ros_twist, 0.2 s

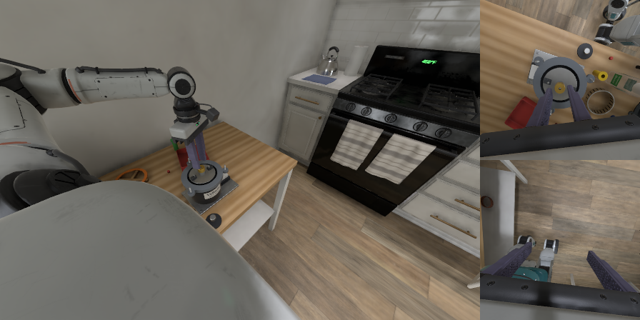R 312 -203 355, 0 0 -100, 0 -100 0, 128. L 323 453 184, 1 0 -100, -89 -45 0, 35. Base. Head 45 42. Camera 129 59 563, 53 52 -67, 71 -71 0

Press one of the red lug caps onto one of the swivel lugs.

right_twist: {linear: {x: 0.000, y: 0.000, z: 0.000}, angular: {x: 0.00, y: 0.00, z: 0.00}}
right_gripper: {position: 0.128}
left_twist: {linear: {x: 0.000, y: -0.001, z: 0.004}, angular: {x: 0.00, y: 0.00, z: 0.00}}
left_gripper: {position: 0.035}
cmd_vel: {linear: {x: 0.000, y: 0.000}, angular: {z: 0.00}}
head: {pan: 0.00, tilt: 0.00}
